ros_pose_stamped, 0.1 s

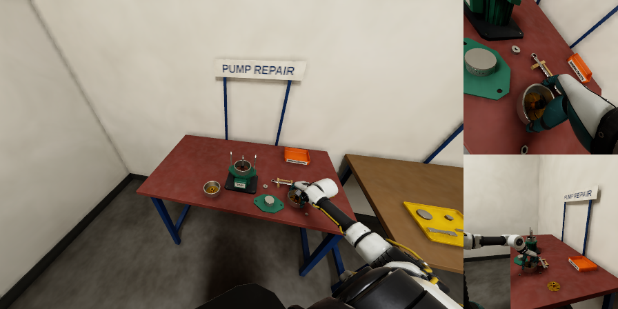R 411 -556 34, 0 -1 -100, 98 -21 0, 88, tips 15 -4 125, 24 98 125, 6 99 125, -10 43 56, -22 42 51. Base. Camera 72 -40 733, 73 -30 -62, -38 -92 0
pose: {position: {x: 0.4105, y: -0.5556, z: 0.0340}, orientation: {x: 0.776, y: 0.630, z: -0.004, w: 0.001}}
gripper: {position: 0.0882}
thumb: {thumb_x: 0.0154, thumb_y: -0.0045, thumb_z: 0.1247}
index: {index_x: 0.0238, index_y: 0.0985, index_z: 0.1252}
middle: {middle_x: 0.0060, middle_y: 0.0990, middle_z: 0.1254}
ring: {ring_x: -0.0102, ring_y: 0.0425, ring_z: 0.0563}
little: {little_x: -0.0219, little_y: 0.0415, little_z: 0.0513}
base: {forward: 0.0000, left: 0.0000, turn_left: 0.000}

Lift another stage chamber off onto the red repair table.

pose: {position: {x: 0.4106, y: -0.5554, z: 0.0341}, orientation: {x: 0.776, y: 0.630, z: -0.004, w: 0.001}}
gripper: {position: 0.0746}
thumb: {thumb_x: 0.0154, thumb_y: 0.0050, thumb_z: 0.1257}
index: {index_x: 0.0234, index_y: 0.0930, index_z: 0.1262}
middle: {middle_x: 0.0060, middle_y: 0.0935, middle_z: 0.1254}
ring: {ring_x: -0.0106, ring_y: 0.0420, ring_z: 0.0558}
little: {little_x: -0.0212, little_y: 0.0407, little_z: 0.0519}
base: {forward: 0.0001, left: 0.0000, turn_left: 0.000}
